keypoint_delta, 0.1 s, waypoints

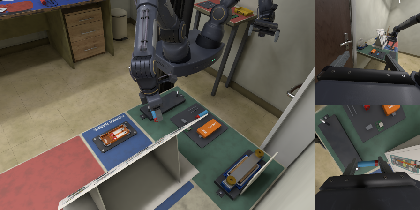R 44 611 600, 27 96 7, 27 0 -96, 64. L 541 444 979, -39 7 -92, -92 0 39, 110. Camera 690, 5 69 72, 100 -7 0

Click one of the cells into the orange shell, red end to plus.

R433507496573487451500486469 L500500501501500500501500500
